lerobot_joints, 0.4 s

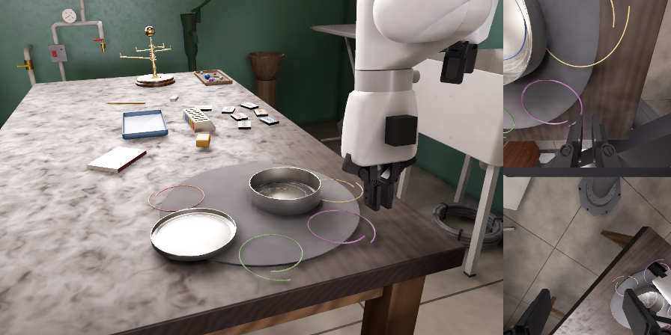R joints 65 -12 -35 118 -7 72 -147, 442 -136 1024, 0 0 -100, 0 100 0, 89. L joints -113 -21 140 110 13 63 -16, 484 75 876, -11 9 -99, -61 -79 0, 12. Camera 329 605 1155, 54 -73 -42, -81 -59 -1
{"right_j1.pos": 65.1, "right_j2.pos": -11.9, "right_j3.pos": -35.0, "right_j4.pos": 117.8, "right_j5.pos": -7.1, "right_j6.pos": 72.1, "right_j7.pos": -147.1, "right_grip.pos": 100, "left_j1.pos": -112.6, "left_j2.pos": -21.1, "left_j3.pos": 140.2, "left_j4.pos": 109.5, "left_j5.pos": 13.2, "left_j6.pos": 63.1, "left_j7.pos": -16.0, "left_grip.pos": 14}

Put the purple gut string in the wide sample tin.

{"right_j1.pos": 65.1, "right_j2.pos": -11.9, "right_j3.pos": -35.0, "right_j4.pos": 117.8, "right_j5.pos": -7.1, "right_j6.pos": 72.1, "right_j7.pos": -147.1, "right_grip.pos": 100, "left_j1.pos": -112.7, "left_j2.pos": -21.5, "left_j3.pos": 140.2, "left_j4.pos": 109.8, "left_j5.pos": 13.5, "left_j6.pos": 62.7, "left_j7.pos": -16.4, "left_grip.pos": 14}
